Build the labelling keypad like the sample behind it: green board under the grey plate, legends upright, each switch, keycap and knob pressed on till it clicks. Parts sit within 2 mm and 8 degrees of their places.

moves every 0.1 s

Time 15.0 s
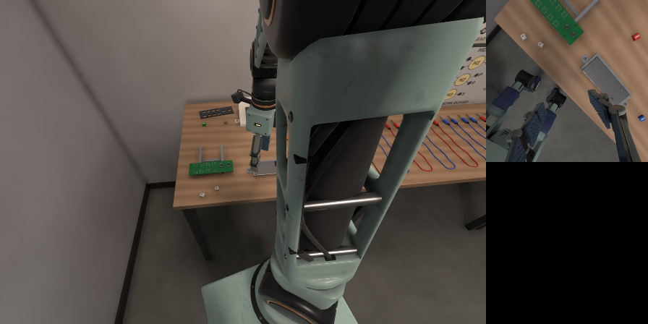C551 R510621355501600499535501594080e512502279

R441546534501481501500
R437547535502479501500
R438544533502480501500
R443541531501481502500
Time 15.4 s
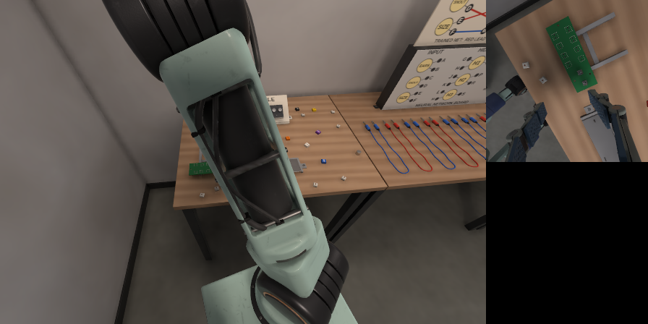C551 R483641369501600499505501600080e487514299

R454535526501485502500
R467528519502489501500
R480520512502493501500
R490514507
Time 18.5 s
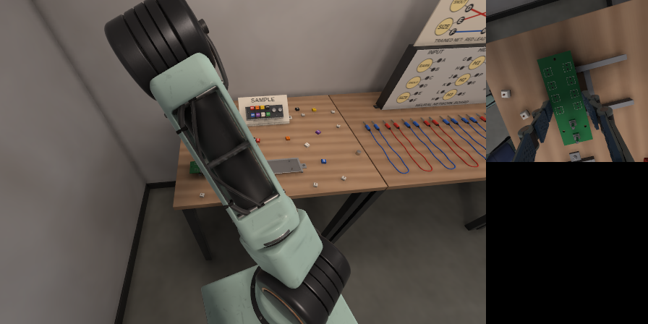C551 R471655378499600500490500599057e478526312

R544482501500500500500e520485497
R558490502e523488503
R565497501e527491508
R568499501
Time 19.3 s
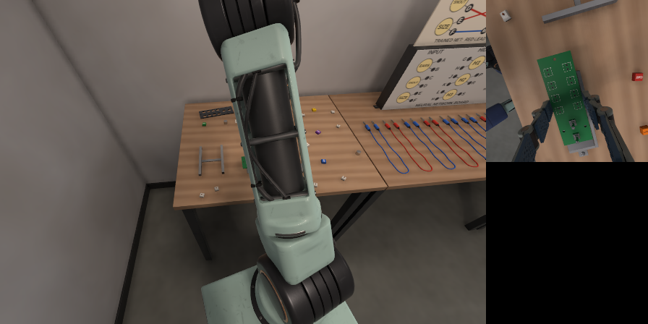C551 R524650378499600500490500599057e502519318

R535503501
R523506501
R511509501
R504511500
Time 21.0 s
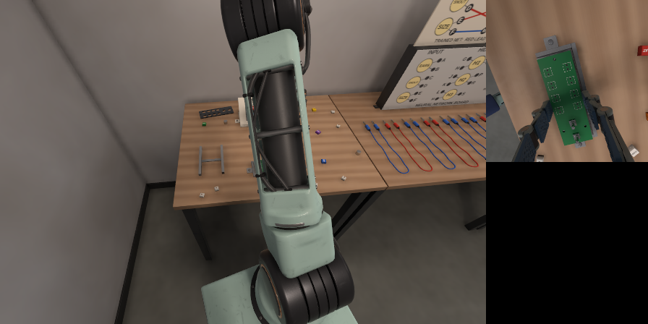C551 R534657379500600500490500599057e506523324

R500505499
R500505500
R500505500
R500504500
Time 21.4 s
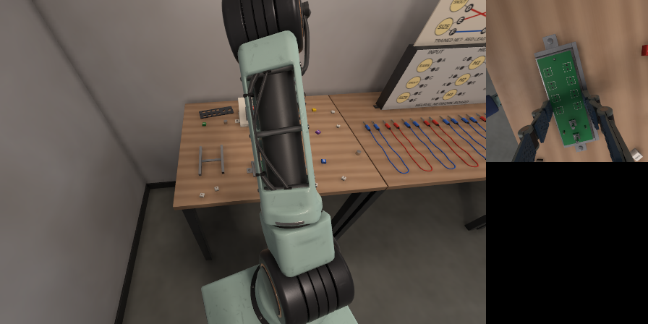C551 R534659379500600500490500599057e507524325

R500503500
R500502500
R500503500
R500500500
hold
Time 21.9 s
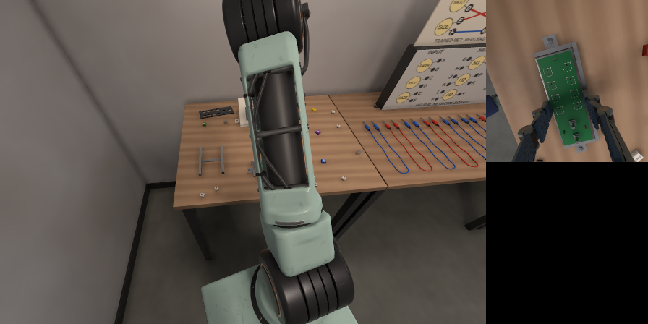C551 R534660379499600500490500599057e507525326

hold
hold
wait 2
R500500500500500500513
hold
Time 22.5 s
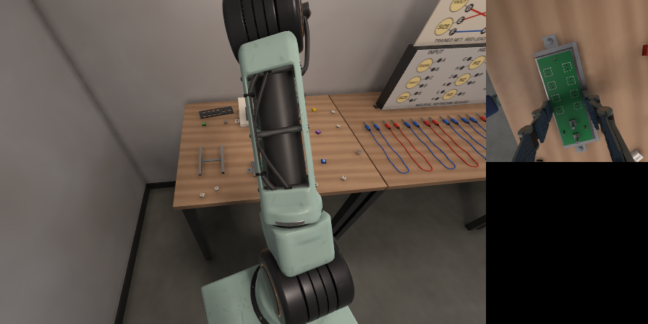C551 R534660379499600500490500599059e507525326

hold
hold
hold
hold
R500494500
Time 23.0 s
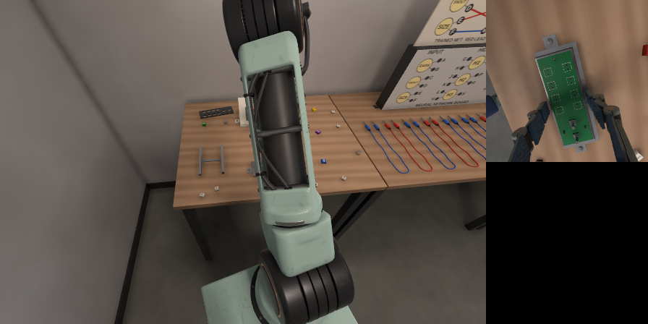C551 R534660379500600500490500599070e507525326

R500487500
R500481500
R500479500
R500484500
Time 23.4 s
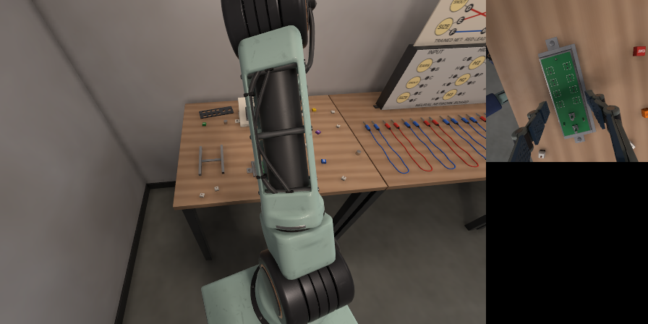C551 R534652379500600500490500599070e507521321

R500491500
hold
R500499500
hold
hold
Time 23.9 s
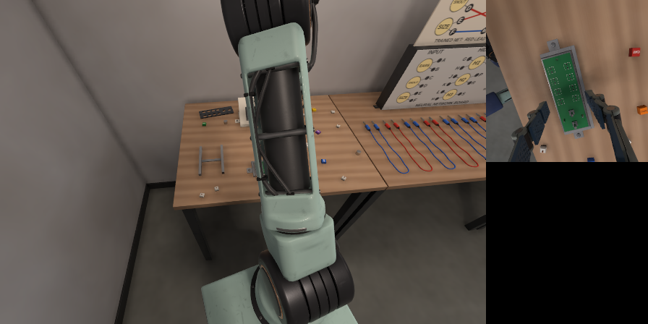C551 R534649379500600500490500599070e507520320

B504500500
B515499500
B529498500
R500501502500500499500 B543497500
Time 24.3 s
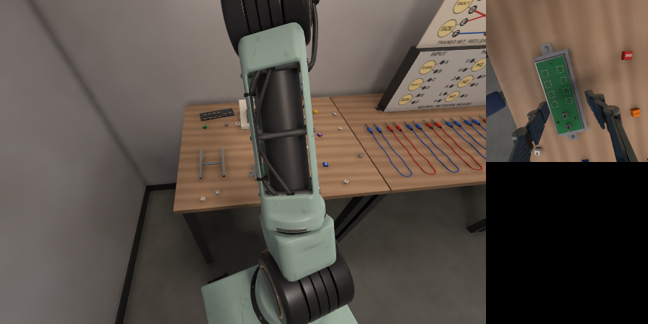C551 R534649379499600500490500599070e507520320

B552496500
B556496499
B555496499
B549497500
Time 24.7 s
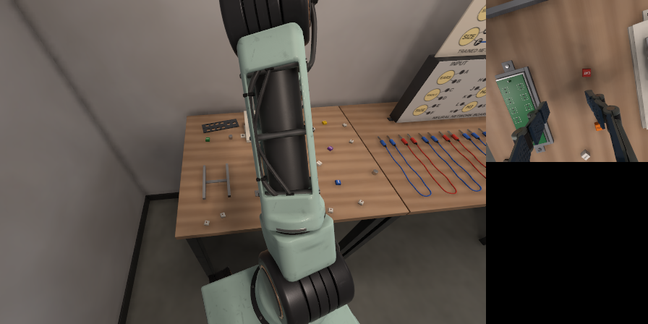C551 R534649379500600500490500599070e506520320

B538498500
B524498500
B510499500
hold
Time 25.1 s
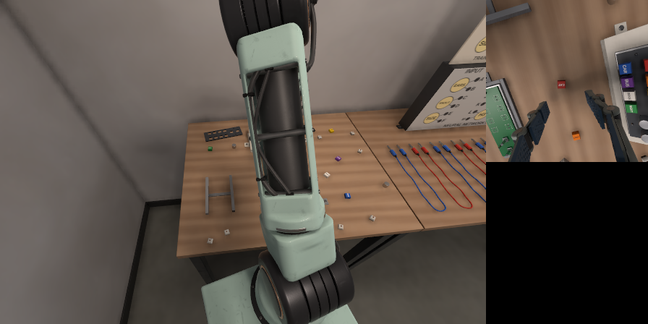C551 R534650379500600500490500599070e506520319

hold
hold
hold
hold
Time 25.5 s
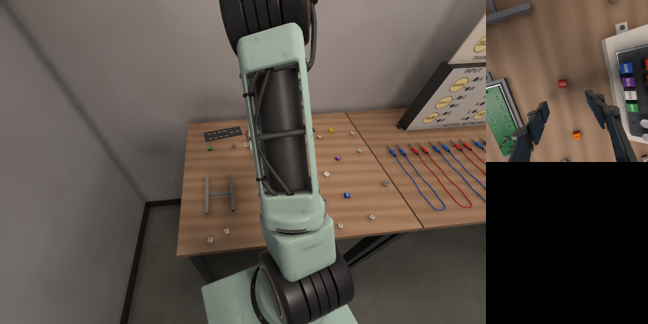C551 R534649379500600500490500599070e506520320

R500495500500500500510
R498490502
R491485508500499500500
R481484516500498500500
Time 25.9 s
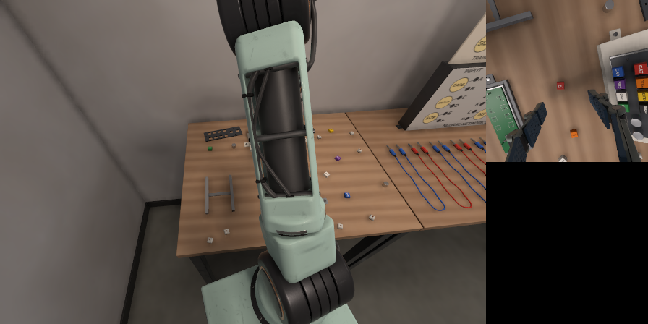C551 R532644382500600501489499599080e506519318

R468490529500497500500
R456497540500496500500
R450501546500496500500e476525521
R447501548500496500500
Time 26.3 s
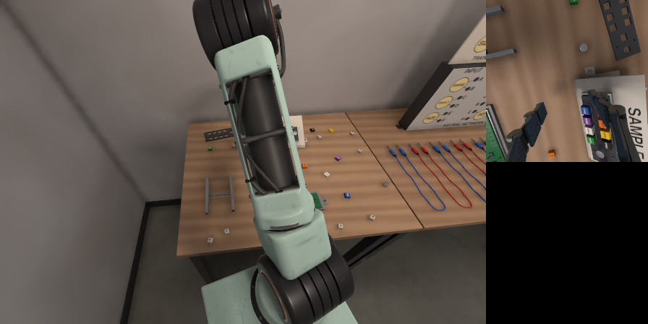C551 R512643400501600500483500599080e498526324

R445502548500496500500
R447505547501496500500
R449512547501495501500
R453519544501495501500
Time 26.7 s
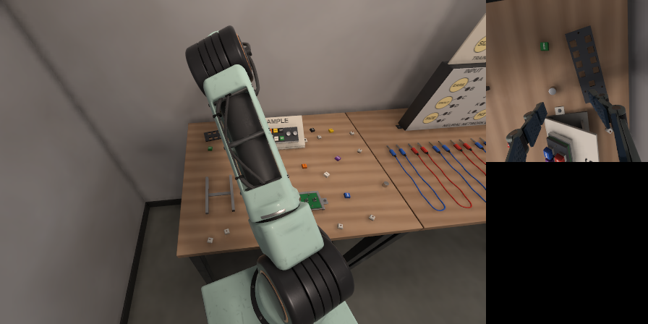C551 R489646420501600499476501597080e491543336

R462524537501497501500e492551524
R471524527502498501500
R482521517
R491516510501499501500
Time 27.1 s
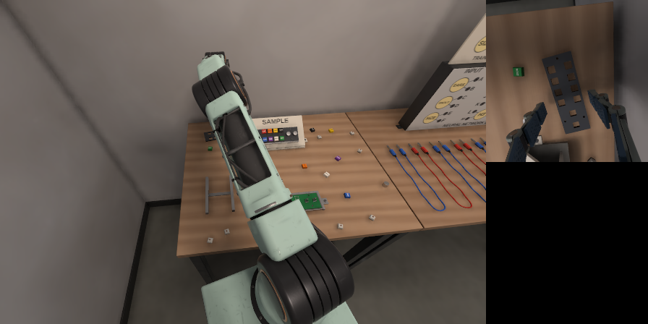C551 R478656430501600500474501596080e488563345

R498509505
R500504502
R501501500
hold
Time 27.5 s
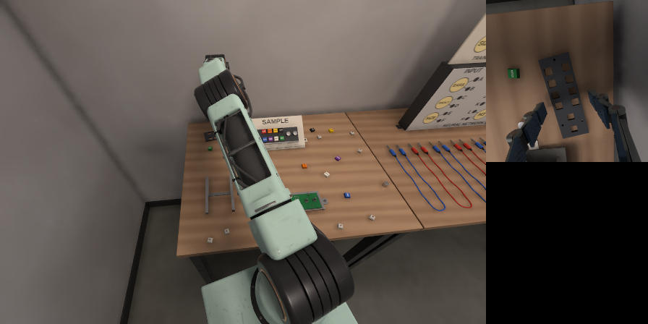C551 R478658431500600500473500596080e489566346

hold
hold
R500503499
R501506498
R500508498
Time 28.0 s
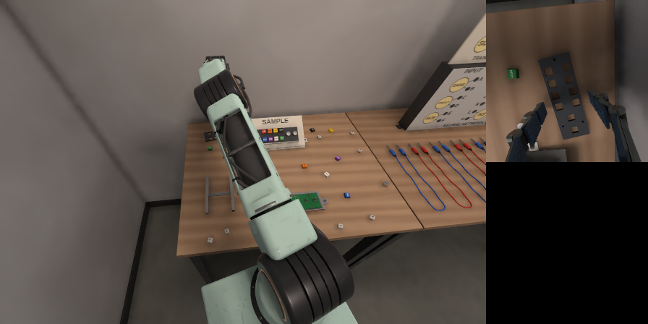C551 R478659431500600500473500596080e488566346

R500508499
R500508500
R500507501
R500504501
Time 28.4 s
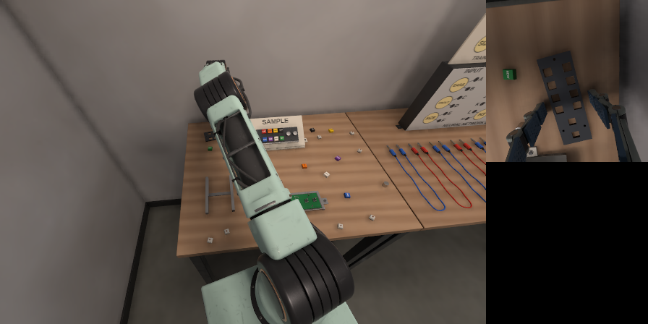C551 R478663430500600500473500596080e488567347

R500502500
hold
R500500500500500500468
hold
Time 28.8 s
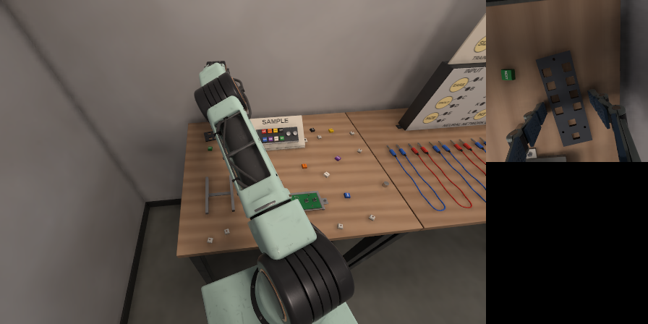C551 R478663430500600500473500596080e488567347

hold
hold
hold
hold
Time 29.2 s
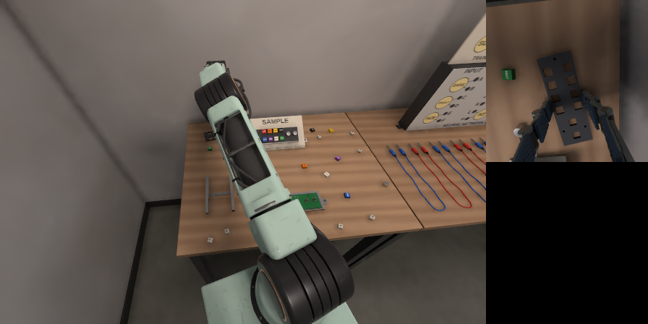C551 R478663431500600500473500596057e488567347

hold
hold
R500497500
R500492500
R500478500
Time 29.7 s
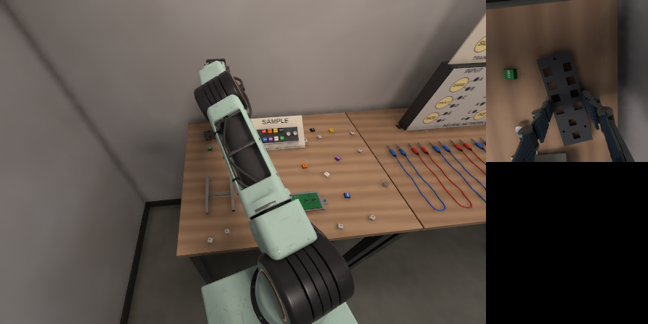C551 R478660430500600500473500596057e489566346

R500465500
R500454499
R503452496500501500500
R510462487e499467484
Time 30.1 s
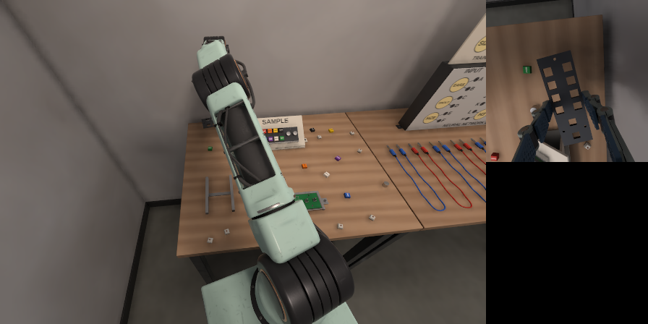C551 R479641429500600501474499597057e490557343

R519476475500501500500e497459477
R528487462500502500500e500451470
R535495453499503500500e505452467
R540499446499503500500e509455466
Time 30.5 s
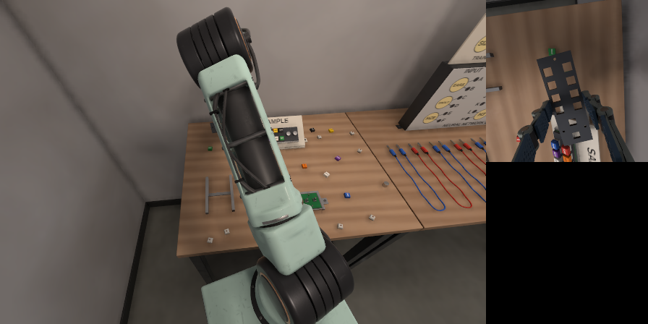C551 R492636412499600502477498597057e490536330

R543500443499503499500e513459465
R545500441499503499500e516463466
R545500440498503499500
R545501440498503499500
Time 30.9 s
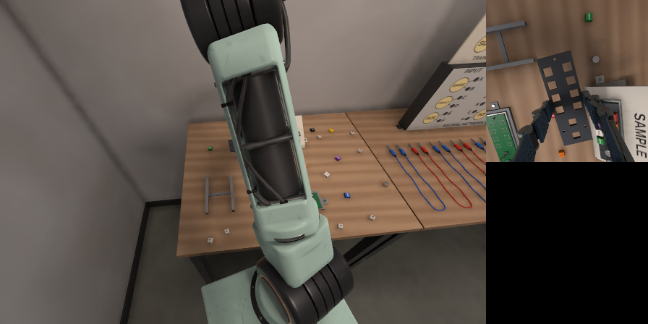C551 R511636385500600502482498598057e497518314

R544501441498503499500
R545502441499503500500
R545505442499503500500e523482471
R543512444499503499500e518488479
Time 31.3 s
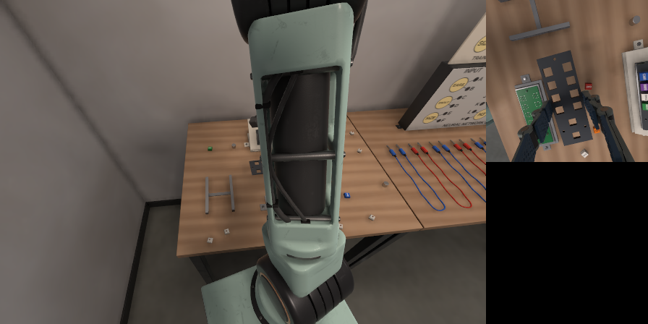C551 R530638359499600502486498599057e508508299

R540520447498503499500e517493488
R534524456e514499499
R527526466499502499500e510503508
R518522478e506504513
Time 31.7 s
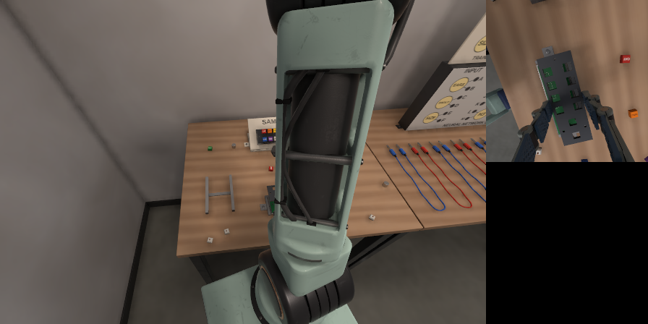C551 R543649341500600501490499599057e515506297

R510516488
R504510495
R501505499
hold
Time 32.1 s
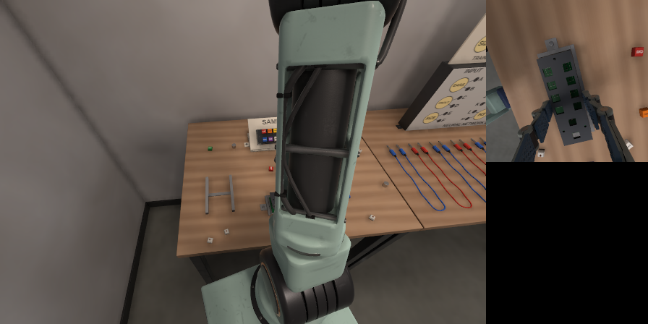C551 R545652339500600500490500599057e516508301

hold
hold
R500502500
R501504499
R501504499
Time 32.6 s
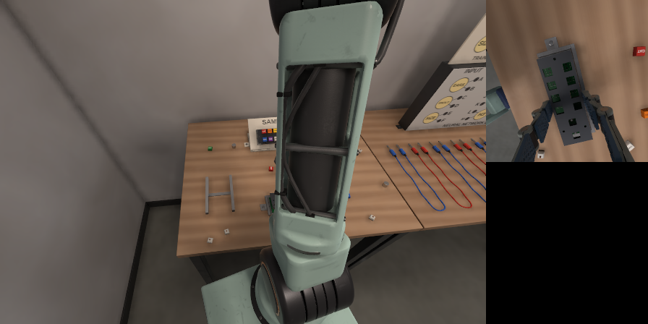C551 R545654339500600500490500599057e517508302

R500505499
R500505500
R500505500
R500505500
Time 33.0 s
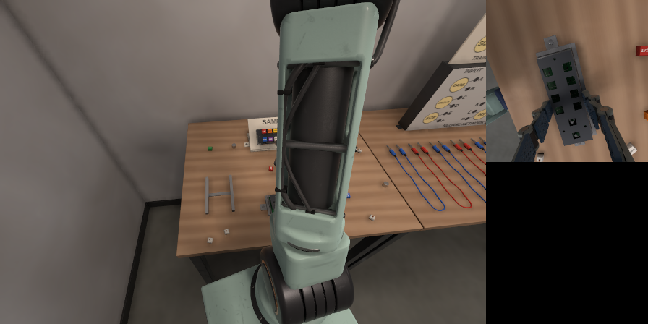C551 R545656339500600500490500599057e517509304

R500505500
R500505500
R500505500
R500504500
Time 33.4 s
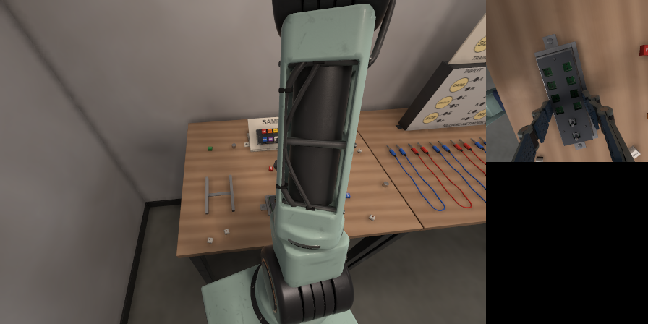C551 R545658338500600500490500599057e518510307

R500502500
R500502500
R500502500
R500500500
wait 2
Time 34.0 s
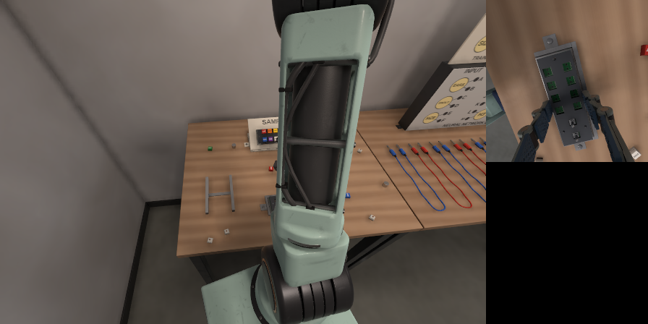C551 R545659338500600500490500599057e518511307

hold
hold
hold
R500500500500500500513
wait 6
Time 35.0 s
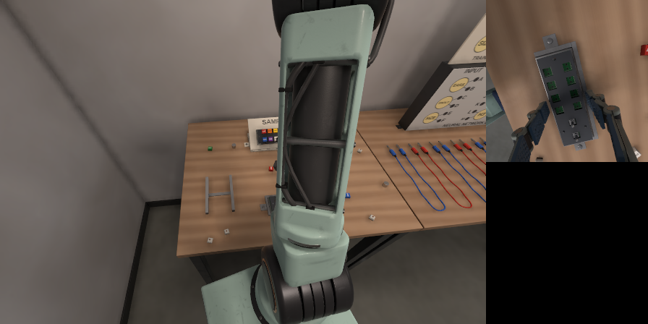C551 R545659338500600500490500599070e518511307

hold
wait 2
R500496499
R501490499500501500466
R505484497500502501500
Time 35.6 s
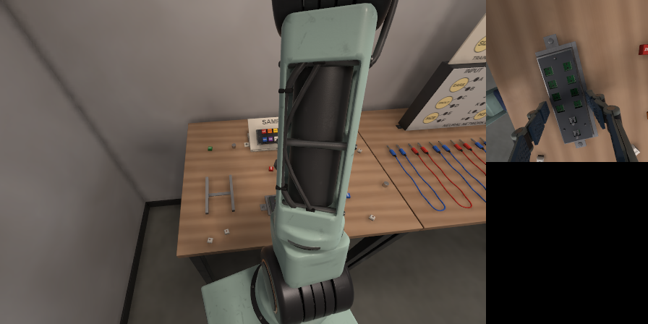C551 R545656338500600500490500600070e518509305

R512481494500503500500
R525486485500507500500
R538494476500512500500
R548499472499514500500
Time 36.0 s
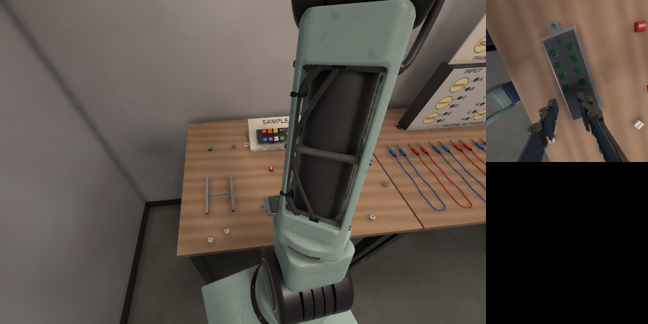C551 R556650331500600501501499600036e522506298

R551501471499515500500
R545505474500514499500
R536509478500511499500e518507514
R523512486499507499500
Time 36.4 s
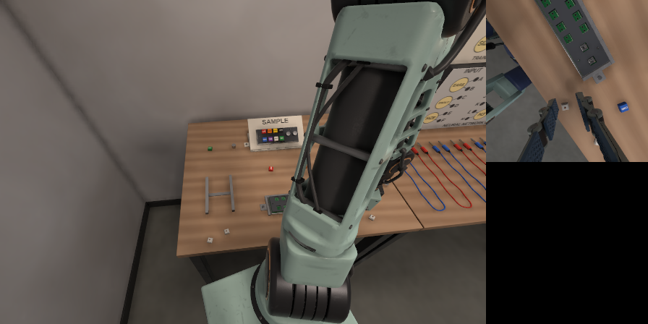C551 R575652320499600501521499598036e531508301

R514513492499504499500
R506509497
R502505499
hold
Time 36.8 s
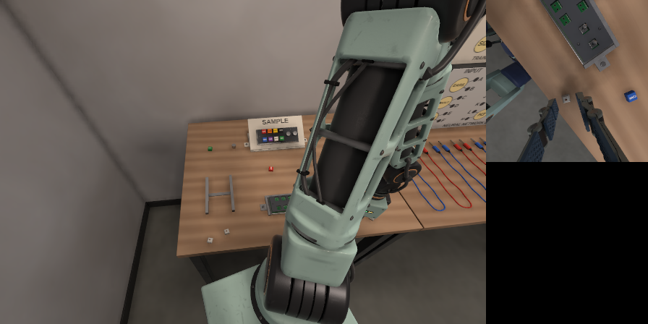C551 R579657317500600500525500597036e536511305

hold
hold
R500503500500502500500
R499506499500504500500
R499508499
